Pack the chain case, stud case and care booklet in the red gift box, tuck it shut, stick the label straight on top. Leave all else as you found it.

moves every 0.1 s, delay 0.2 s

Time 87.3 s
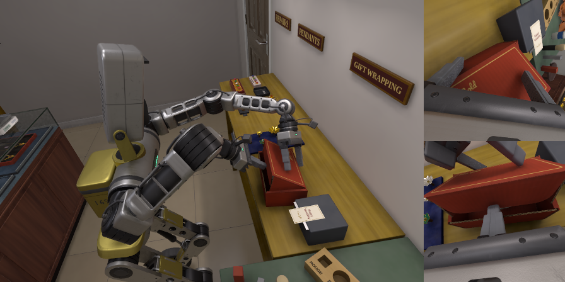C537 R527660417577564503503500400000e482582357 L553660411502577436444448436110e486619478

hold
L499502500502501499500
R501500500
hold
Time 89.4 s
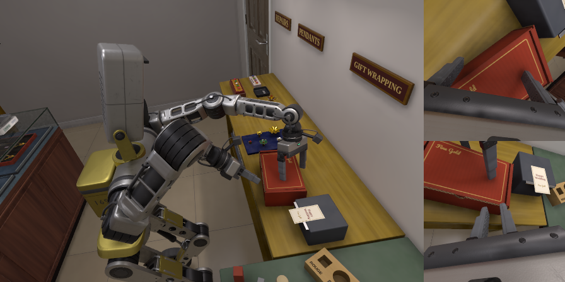C537 R518657397575565489525456414022e475574350 L552666410499595469425479438110e488615461

R502499476483492501500e492494495 L501471508500495501460
R506501477482492501500 L500475511501491502460
R510502478482492501500 L498484513502487504460
R512503479483492501500e509507489 L497492513502484505460e496488508
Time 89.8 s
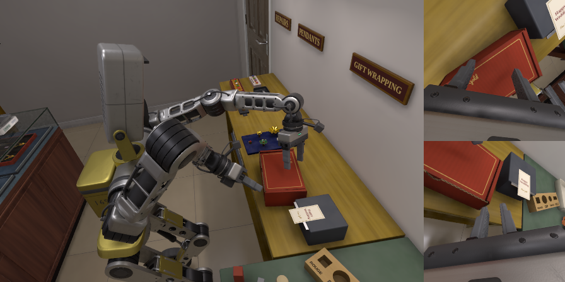C537 R518657387575563481536436432022e472571347 L552656413499595469428478434058e488611460

R513504479483492501500e513511486 L497496512502482505470e496489509
R513505479483492501500e514513484 L497496511503481505500
R513504479482492501500e515516482 L497496512503481505500
R513504479482492501500e515518480 L497496512502482505500
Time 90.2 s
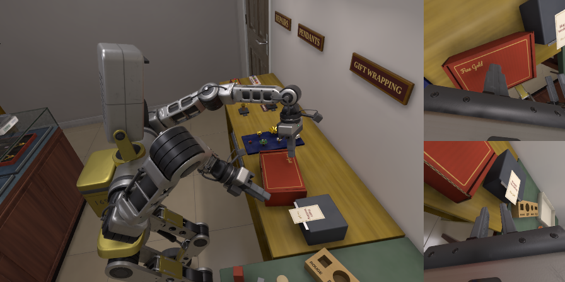C537 R523658378577559475545422456022e474573343 L551652418500596473448477418000e486606463

R514504480483492501500e513518480 L496496512502482505500
R514505482483492501500e512518481 L496496512502482505500
R515505484484492501500e511517485 L497496511502483505500
R515505486485493501500e509515489 L498497510502485504500
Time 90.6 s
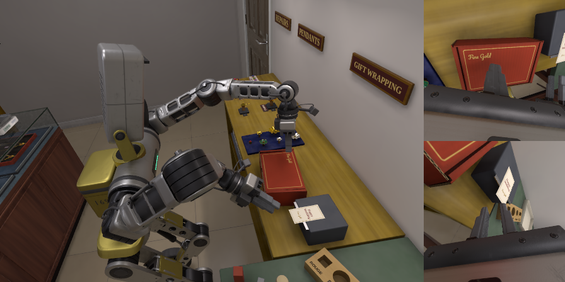C537 R529660369579553469551415483022e480580334 L550650424500597476475477406000e485603466

R511504490489495500500e506511492 L498498507502489503500
R506503495494497500500e504509495 L499499504501494502500
R503501498497499500500e503506497
Re501501499 L500500500500499500500
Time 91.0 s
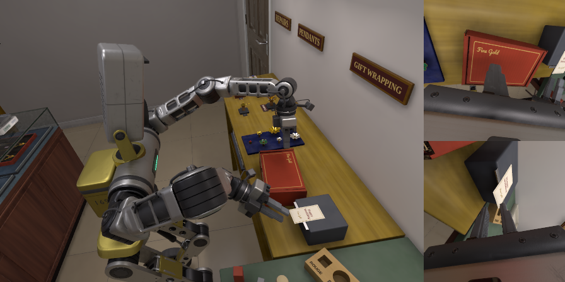C537 R534662363581548467553415504022e484587328 L549649427499598479495479402000e484601468

hold
hold
R505500501
R510500503e504508497
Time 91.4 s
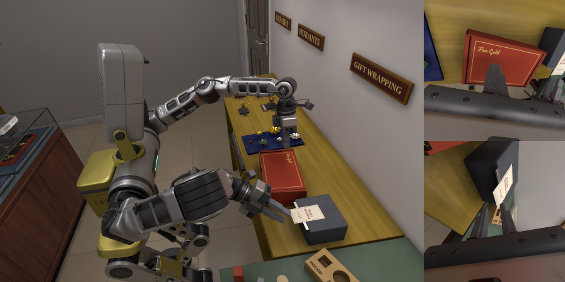C537 R535662363581548466553415506022e484588328 L549649427499598479497479402000e484601468

R515500504500501500500e508514494
R517500504500501500478e508516494 L500500500
R512499503e506512495
R506497502e503508495
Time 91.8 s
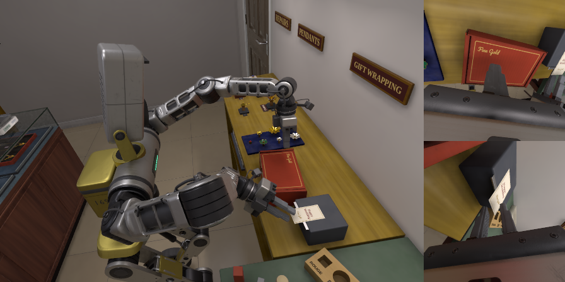C537 R540662364581548466553415505022e486591327 L549648427499598479497479402000e484601468

Re502506495
R502503501e502507495
Re502505497
hold
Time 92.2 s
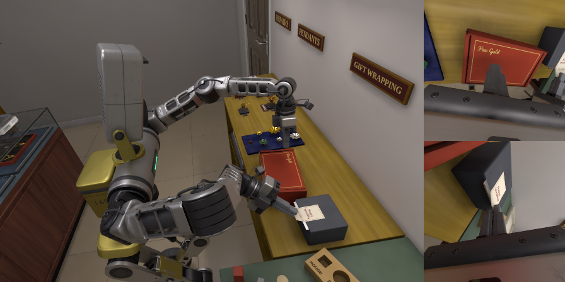C537 R541660364581547465552415505000e487595324 L549648427500598479497479402000e483601468

hold
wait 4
L502501500
hold
hold
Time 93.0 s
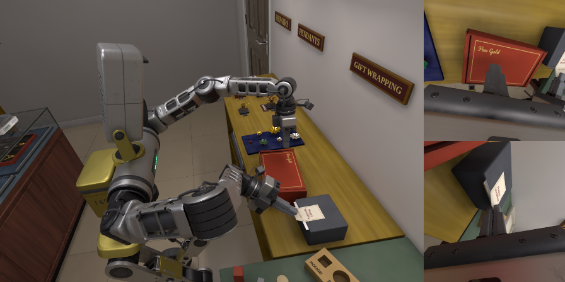C537 R541660364581547465552415505000e488596323 L549648427500598479497479402000e484601468

hold
R501494502
R500485504501500501500
R498473510
R496470517500501500500
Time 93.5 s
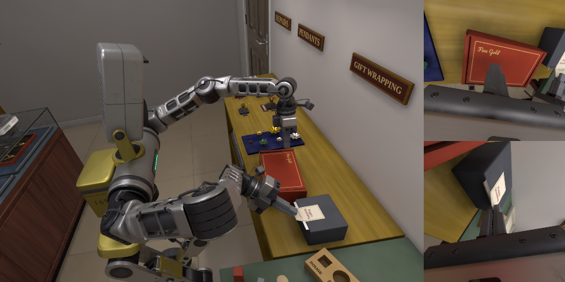C537 R542660364581548465553415506000e488595323 L549649427499598479497479402000e484601468

R495477530500503500500
R494487541500504500500
R494495549500505500500
R494499553500505499500
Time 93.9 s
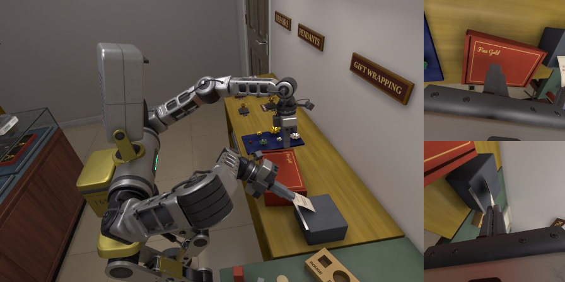C537 R540649372580548464553415504000e486590329 L549649427499598479497479402000e484601468

R493501555500505500500
R493501554500505500500
R495503549500504500500
R497505543500503500500
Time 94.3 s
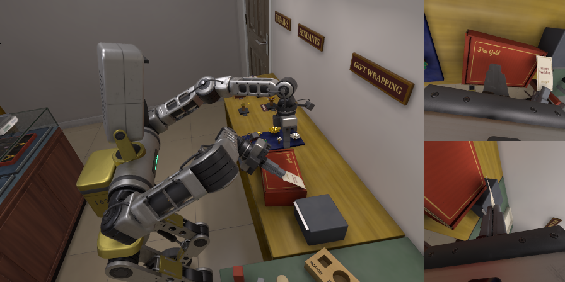C537 R538647395577548458553415500000e490592352 L549649427499598479497479402000e484601468

R498505530
R499503518500500499500
R500502507
hold
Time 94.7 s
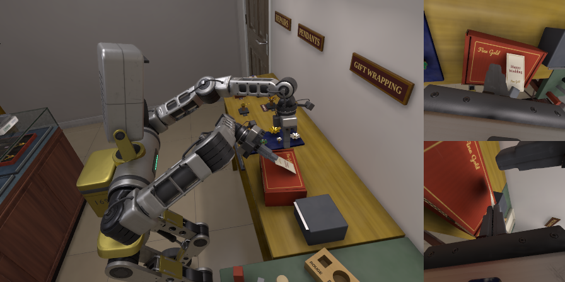C537 R537649413574548453553415497000e489598371 L549649428499598479497479402000e484601468

hold
hold
hold
hold
L499500500
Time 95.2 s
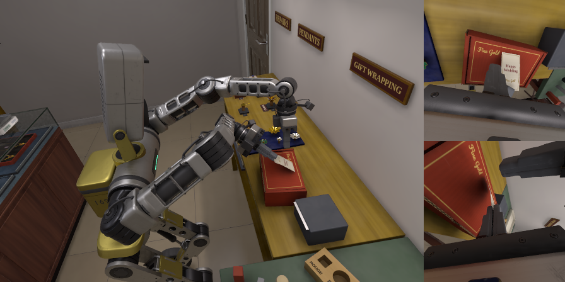C537 R537650415575548454553415497000e488599373 L549649427499598479497479402000e484601468

hold
hold
hold
R498504500 L499503494
R496509500 L498507487
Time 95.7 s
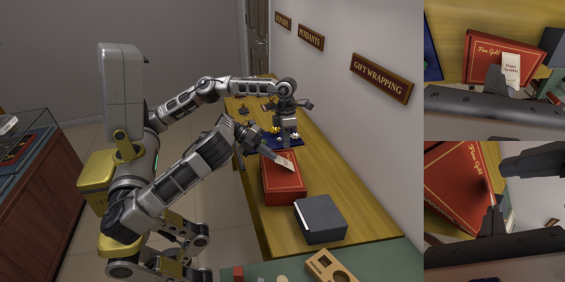C537 R537650415575548454553415497000e488599373 L549649427499598479497479402000e484601468

R495515501 L496513478
R494518501 L495516474
R494518500 L495519478
R496515499 L495521484
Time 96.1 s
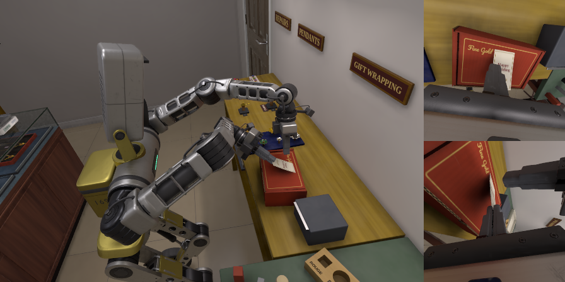C537 R535654415575548454553415497000e489601374 L547653421499598479497479402000e484602467

R498511500 L496521492
R499507501 L497519497
L499513500
R499500500 L500507500
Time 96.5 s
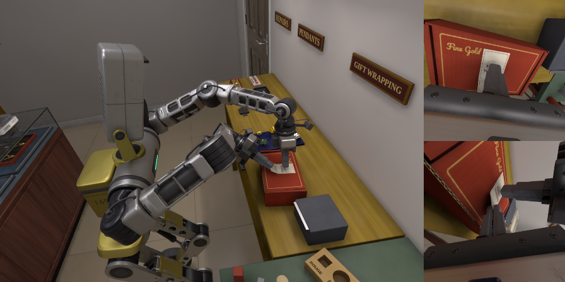C537 R534660415575548454553415497000e489604375 L545662415499598479497479402000e485604465

hold
hold
R500499500500500501513
R500498500
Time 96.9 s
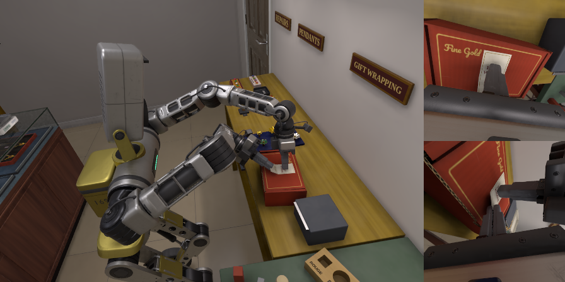C537 R534660415575548454552415497000e490604375 L545663415500598479497479402000e485605466

R500497500
R499498500
R499498500
R497498500 L500505500
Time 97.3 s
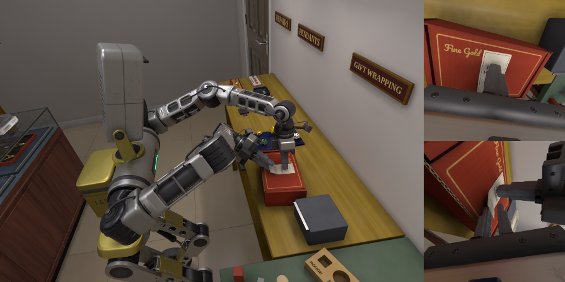C537 R533660415575548454553415497013e489604375 L545663415500598479497479402000e485605466

R489497498 L500504500
R482493494 L499502500
R478484483e493475488 L496496500
R478477472e485458482 L491490500
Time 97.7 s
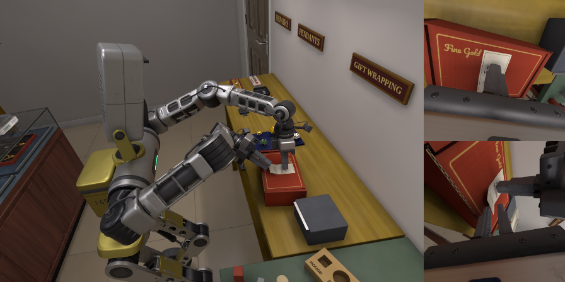C537 R530658415575548454553415497013e489603375 L545663415500598479497479402000e485605466

R480476469e483458479 L481489500
R485480472500501500500e484466481 L473495501
R492488483e487478490 L479504502
R497495494e491489498 L489510501
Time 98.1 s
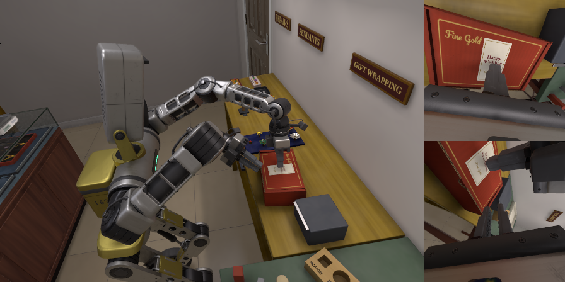C537 R521649404575548454553415497013e484588368 L539660415500598479497479402000e483601469

Re496496501 L496512500
L499510500
L500505500
L500505500
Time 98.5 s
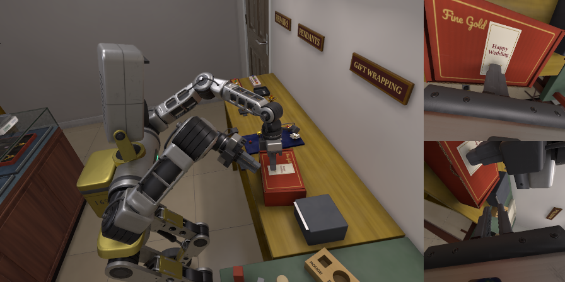C537 R519647401574548454553415497013e480582365 L535663415500598479497479402000e482600475

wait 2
R500498497 L500501500
R500495493500500500540 L500495501
R499490487500500500540 L499485505
R498485483500500500540 L497475511500500500540
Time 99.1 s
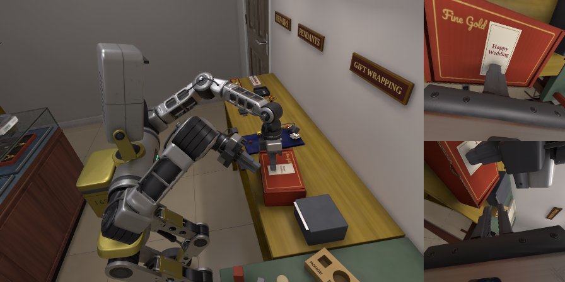C537 R519647401574548453553415497013e480582365 L535663415500598479497479402000e482600475

R497483481500500500540 L493471522500500500540
R498483480500500500540 L491470533500500500540
R498484481 L490469540500500500540
R498486483 L489471540500500500540
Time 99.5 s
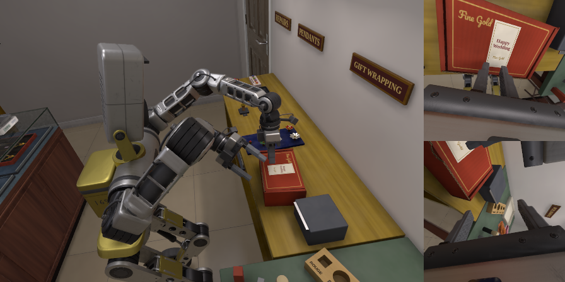C537 R518641394574548454553415497093e478578357 L533654421500598479497479402036e479596479

R499491488 L490477533500501500536
R499495494 L493483525e487493513
R500498498 L497491514501500501500
R500499499 L499497505
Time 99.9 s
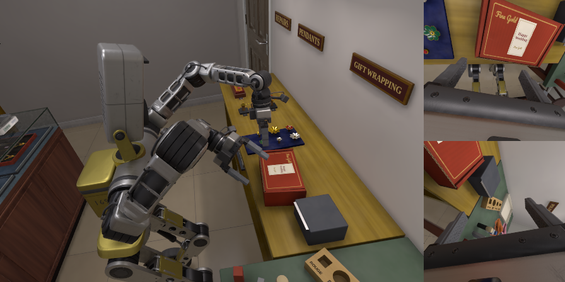C537 R517635387575548454553415497110e476574349 L529642437500598479497479402110e471592491

L500500501
hold
hold
hold
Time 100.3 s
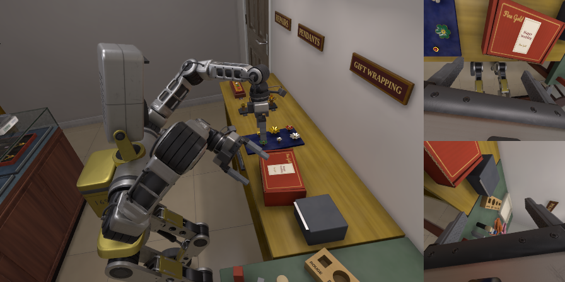C537 R517635386574548454553415497110e475574348 L529640441499598479497479402110e469591492

hold
hold
hold
hold
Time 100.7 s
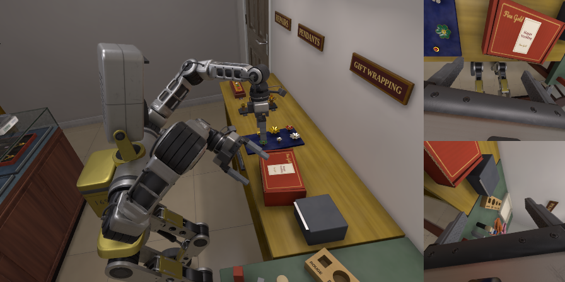C537 R517635386574548454553415497110e475574348 L529640441499598479497479402110e469591492

hold
hold
hold
hold
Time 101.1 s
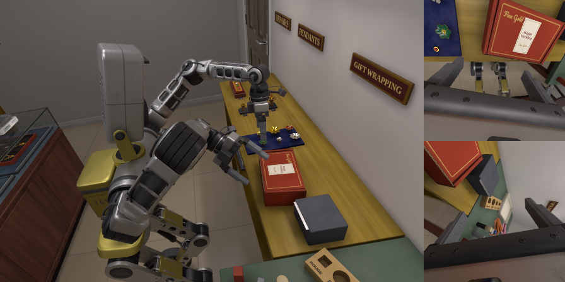C537 R517635386574548454553415497110e475574348 L529640441499598479497479402110e469591492

done
